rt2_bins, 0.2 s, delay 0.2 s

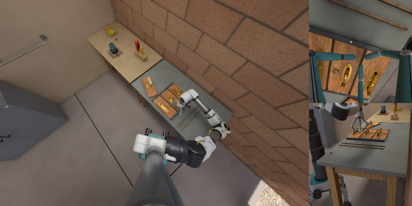R 425 -167 55, 0 0 -100, -68 73 0, 28, tips 0 -21 168, 18 10 167, -17 10 167. Base. Camera 33 4 1125, 35 8 -93, 21 -98 0

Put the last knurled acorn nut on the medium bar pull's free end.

0 94 103 126 128 128 180 214 128 128 128 128 128 128 128 128 128 128 128 128
